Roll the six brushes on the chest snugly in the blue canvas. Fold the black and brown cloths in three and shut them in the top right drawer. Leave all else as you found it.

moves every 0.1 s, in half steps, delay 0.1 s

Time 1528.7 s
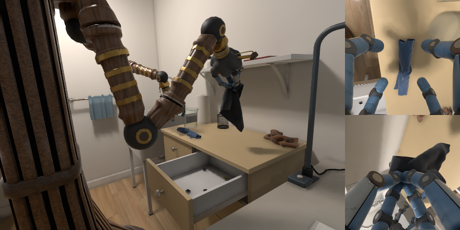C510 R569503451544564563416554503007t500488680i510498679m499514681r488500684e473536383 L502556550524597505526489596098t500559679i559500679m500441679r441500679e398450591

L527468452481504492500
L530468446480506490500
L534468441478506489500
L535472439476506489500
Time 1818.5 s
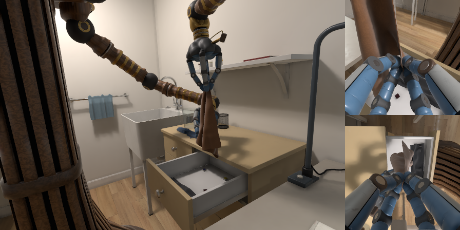C510 R535504423507599488404510526001t500492680i511503683m500512681r489499683e553430331 L528555437461534414426433507003t500510683i514497681m502488682r490501684e464494533

Lt500478490i477502487m498521484r524499484
Lt500479489i476504486m498523485r526500484
hold
hold
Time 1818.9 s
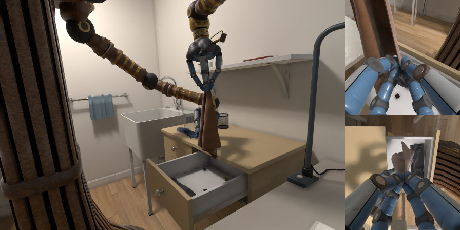C510 R535504423507599488404510526001t500492680i511503683m500512681r489499683e553430331 L528555437461534414426433507001t500508682i514495681m502487681r490498683e464494533

hold
hold
hold
hold
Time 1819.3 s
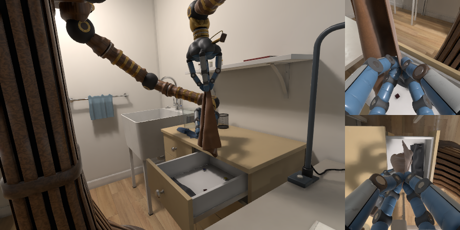C510 R535504423507599488404510526001t500492680i511503683m500512681r489499683e553430331 L528555437461534414426433507001t500508682i514495681m502487681r490498683e464494533

hold
hold
L495496503502498501500
L494496507504496499500
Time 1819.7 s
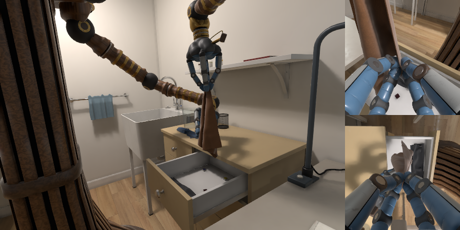C510 R535504423507599488404510526001t500492680i511503683m500512681r489499683e553430331 L528555437462535414426433506001t500508682i514495681m502487681r490498683e463494533

R496500501501500498500 L491496510506496500500
R496500501502500499500 L491496510506494500500
R498500499 L491496510509494498500
R498502499 L490496512509494498500
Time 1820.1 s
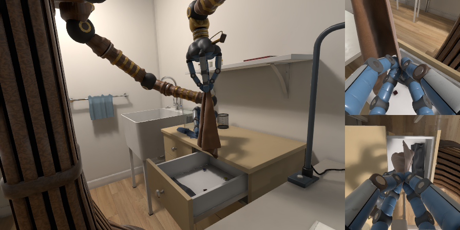C510 R535505423507599489404510526001t500492680i511503683m500512681r489499683e553430330 L527555439465540415425434499001t500508682i514495681m502487681r490498683e460493538

R498504499502500499500 L490496514511492499500
R498504501 L490496514511492499500
R498504499 L489496516513492500500e490482528
R498506499502500499500 L487496515513490500500e489480530
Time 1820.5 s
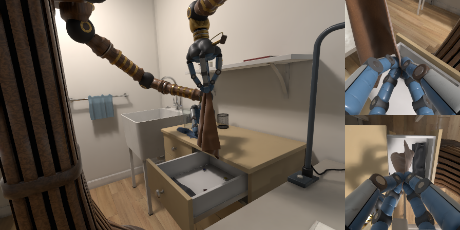C510 R535506423508599490404510526001t500492680i511503683m500512681r489499683e552431329 L525555442472548417425435488001t500508682i514495681m502487681r490498683e456491545

R498508499 L489496518513490498500
R498508499 L486496519513490498500
R500510500502500499500 L486494521515490500500
R500512500 L486494521515490498500
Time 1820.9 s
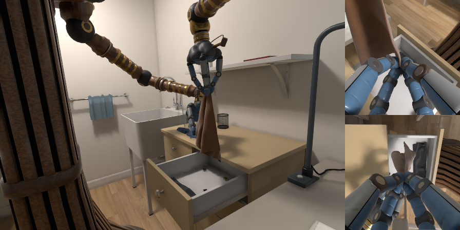C510 R535508423508599492404510526001t500492680i511503683m500512681r489499683e551433327 L523554446478556420426437476001t500508682i514495681m501487681r490498683e452486553

R498512499503500497500 L486496519517488499500
R498512499 L486494521517488499500
R501514498502498499500 L486492521517488499500
R501516498504498499500 L486492521517488499500
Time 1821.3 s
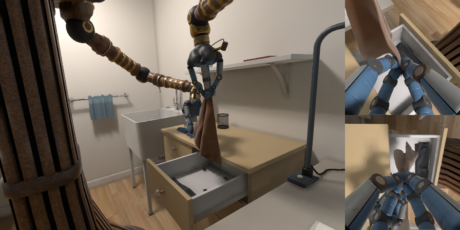C510 R536512422509599494404511526001t500492680i511503683m500512681r489499683e550435325 L521554450485566427428442462001t500508682i514495681m501487681r490498683e449480561

R501516498 L486492521517488499500
R500518500502500499500 L486492521517488499500
R500518500503500497500 L487492523517486499500
R501520498503500497500 L486492521517486499500
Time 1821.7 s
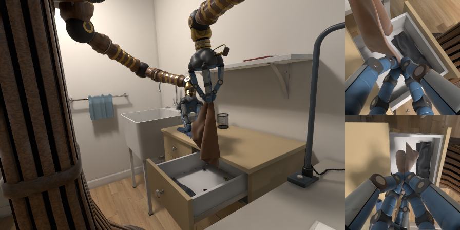C510 R537516422510599496404511526001t500492680i511503683m500512681r489499683e548438323 L519553455493575435432448447001t500508682i514495681m502487681r490499683e448471567

R501520498502500499500 L486490519520488497500
R501522498502500499500 L489488518520488497500
R502522499505500497500 L489488518519486499500
R502522499 L489490516519486499500
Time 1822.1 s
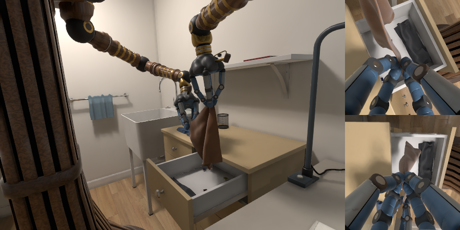C510 R538522422511599499404511526001t500492680i511503683m500512681r489499683e547442321 L517551460501585448439459432001t500508682i514495681m501488681r490499683e449460571

R502522499502500499500 L490488514519488499500
R501524498502500499500 L490490512519488499500
R501524498503500497500 L492490512518486497500
R502524499503500497500 L493490510518486497500
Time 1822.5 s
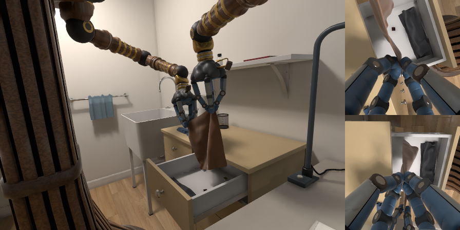C510 R539527421512599500404512526000t500492680i511503683m500512681r489499683e545446319 L516549463506591459445468423001t500508682i514495681m501488681r490499683e453451571

R501524498504500499500 L493490508519488499500
R501524498504500499500 L496492505519488499500
R501524498 L497494503517488499500
R502524499503500497500 L497496503517488499500
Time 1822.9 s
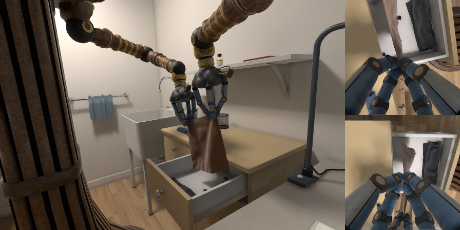C510 R540533421512599503404511526000t500492680i511503683m500512681r489499683e543449317 L515548465510595472453480414001t500508682i514495681m501488681r490499683e458445569

R502524501 L497496503517488499500
R502524499502500499500 L497496503517490499500
R502522499502500499500 L498498501515490498500
R501522498502500499500 L498498499515490498500
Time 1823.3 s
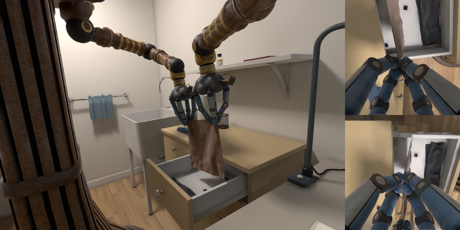C510 R541539421513599505404512527000t500492680i511503683m500512681r489499683e541452315 L516548465513598486461492408001t500508682i514495681m501488681r490499683e464443564

R501520498502500499500 L498498499515490498500
R502520499502500499500 L501500498513490498500
R501520498502500499500 L501502498513490500500
R500518500 L501500498513492500500
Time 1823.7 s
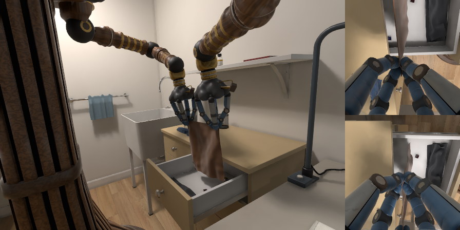C510 R542543420514599506404512527000t500492680i511503683m500512681r489499683e539455314 L516548465514599496467500406001t500508682i514495681m501488681r490499683e470442559

R500516500502500499500 L500500500511492497500
R500516500 L499502498511494499500
R501514498 L499502498508494500500
R501512498501498498500 L501502498509494498500
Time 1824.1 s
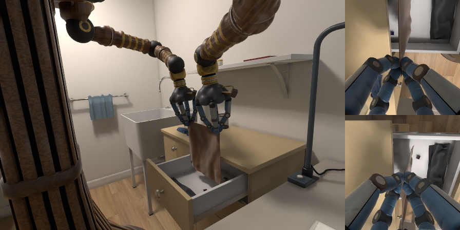C510 R543547420514599507404512527000t500492680i511503683m500512681r489499683e538457313 L517549465514599504472508404001t500508682i514495681m501488681r490499683e475441554

R500510500 L500502500507496498500
R500508500502500499500 L498502499506496500500
hold
hold
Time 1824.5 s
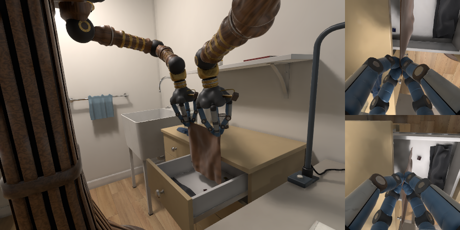C510 R543549420515598509404512527000t500492680i511503683m500512681r489499683e537458312 L517549465514599509475512404001t500508682i514495681m501488681r490499683e477441551

L498498501
hold
hold
hold
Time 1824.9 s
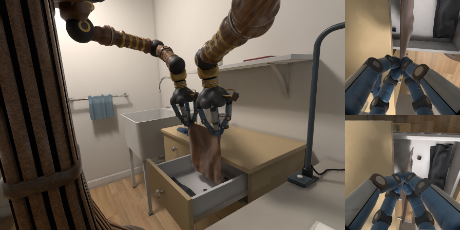C510 R543549420515598509404512527000t500492680i511503683m500512681r489499683e537458312 L517549465514599509475512404001t500508682i514495681m501488681r490499683e477441551

hold
hold
hold
hold
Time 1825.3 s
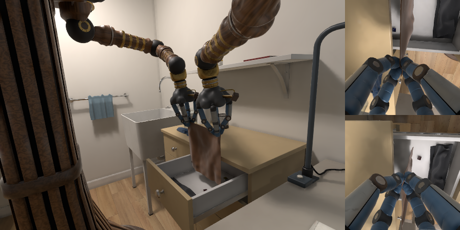C510 R543549420515598509404512527000t500492680i511503683m500512681r489499683e537458312 L517549465514599509475512404001t500508682i514495681m501488681r490499683e477441551

hold
R499500502 L499500502
R501500502 L501500502
R503502505 L503502505
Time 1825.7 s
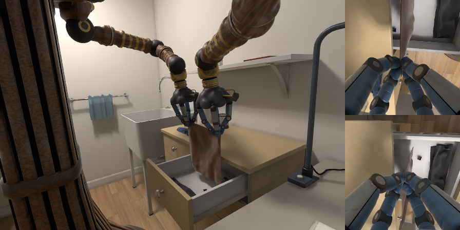C510 R544550420515598509404512527000t500492680i511503683m500512681r489499683e537458313 L518549465514599509475512404001t500508682i514495681m501488681r490499683e477441551

R505502506 L505502506
R507504506 L507504506
R508506507 L508506507
R508506507 L508506507
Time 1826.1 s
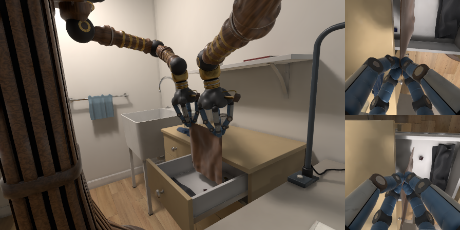C510 R546551422515599509404512527000t500492680i511503683m500512681r489499683e538459314 L520551467514599509475512404001t500508682i514495681m501488681r490499683e477442551

R508506507 L508508507
R508508507 L508510507
R510512507 L510510509
R510514507 L510512509
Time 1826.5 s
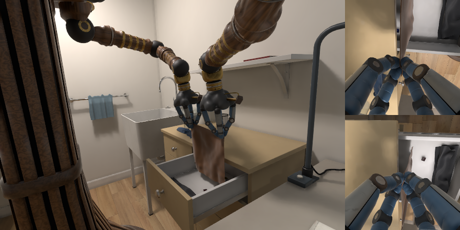C510 R549554423515599509404512527000t500492680i511503683m500512681r489499683e538460316 L523553468514599509475512404001t500508682i514495681m501488681r490499683e477443551

R508514507 L508514507
R507514506 L507516506
R505516504 L505518506
R503518503 L501518502
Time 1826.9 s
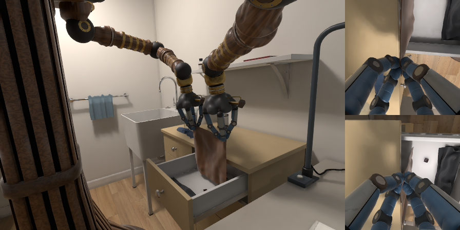C510 R551557424515599509404512527000t500492680i511503683m500512681r489499683e539462317 L524557469514599509475512404001t500508682i514495681m501488681r490499683e477445551

R501520502 L499520502
R498520501 L499520502
R496518501 L496518501
R490516497498500499500 L490516497
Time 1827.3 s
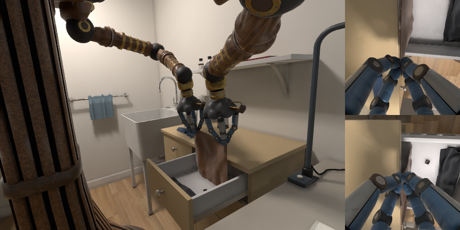C510 R551562424515599509404512527000t500492680i511503683m500512681r489499683e538464318 L525562469514599509475512404001t500508682i514495681m501488681r490499683e477447550

R483514493498500501500 L483516493498500501500
R482512491 L480514490
R480510490499500502500 L480510490
R478506489 L480506490499500502500
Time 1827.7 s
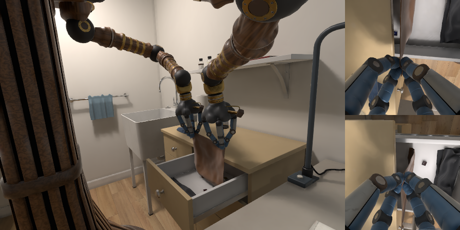C510 R547565422513599508404511526000t500492680i511503683m500512681r489499683e537466317 L521565467513599508475511404001t500508682i514495681m501488681r490499683e477450549

R478504489499500502500 L478504491499500504500
R478502489497500503500 L478502491
R478502489497500503500 L478502489498500501500
R478502489 L478502489497500503500
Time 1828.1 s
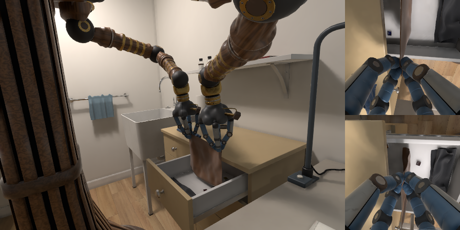C510 R543566420512599506404510526000t500492680i511503683m500512681r489499683e536466316 L517566465511599506474509404001t500508682i514495681m501488681r490499683e476451549

R478502489499500502500 L478502489
R478502489499500504500 L476502489499500502500
R478502489497500503500 L476502489499500502500
R478502489 L478504491497500503500
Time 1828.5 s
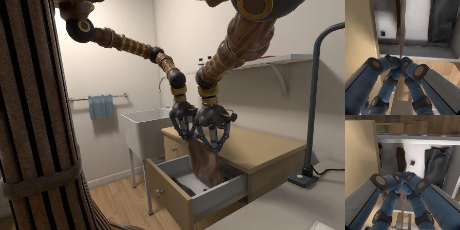C510 R538567417510599505404508526000t500492680i511503683m500512681r489499683e535466314 L512567462509599505474508404001t500508682i514495681m501488681r490499683e477453548

R478504491499500502500 L479506492e496514499
R478506491499500504500 L479506492499500502500e496516499
R480508490497500503500 L478506489499500504500
R480508490497500503500 L478508489
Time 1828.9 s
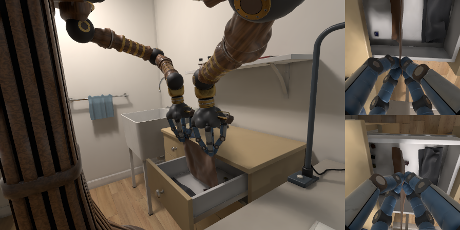C510 R534569415507600504404506526000t500492680i511503683m500512681r489499683e533467313 L508568460507600504474506404001t500508682i514495681m501488681r490499683e476455548

R480508490 L480510490499500502500
R482508491499500502500 L481510492498500501500
R483510493498500501500 L483510493497500503500
R483510493497500503500 L485510494
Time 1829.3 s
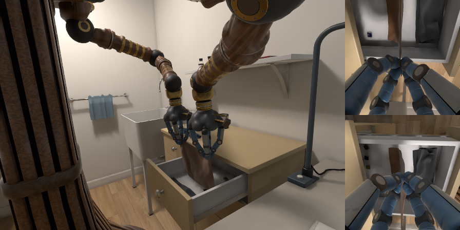C510 R531571413506600503404505526000t500492680i511503683m500512681r489499683e532468312 L505571458505600503474504404001t500508682i514495681m501488681r490499683e475458548

R485510494 L487510494499500502500
R489510495499500502500 L487510494
R489510495 L487510494499500502500
R491508495 L488508497
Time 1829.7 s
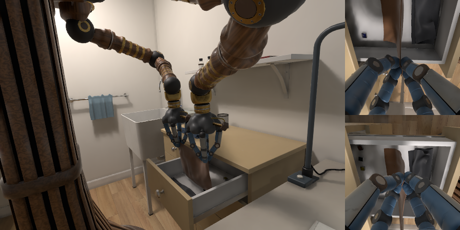C510 R529573412504600503404503526000t500492680i511503683m500512681r489499683e531469312 L502573457504600503474504404001t500508682i514495681m501488681r490499683e475460546

R490508497499500502500 L492508498498500501500
R492508498 L492508498
R494506498 L494506500
R494504498498500499500 L494504500
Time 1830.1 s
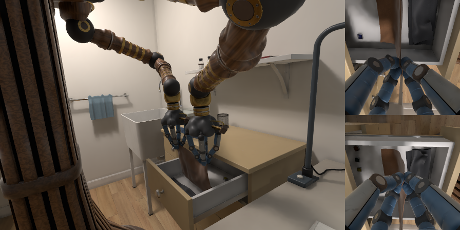C510 R527575411503600502404503526000t500492680i511503683m500512681r489499683e531470312 L501575456503600502474502404001t500508682i514495681m501488681r490499683e475461546

R494502498 L494504498
hold
hold
hold
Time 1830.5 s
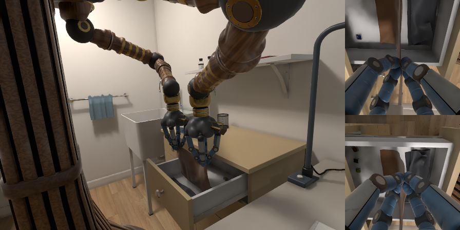C510 R527576411503600502404503526000t500492680i511503683m500512681r489499683e531470312 L501576456503600502474502404001t500508682i514495681m501488681r490499683e475462546

hold
hold
R498502501 L499502502
R499506502 L499506502
R501508502501500498500 L501508502
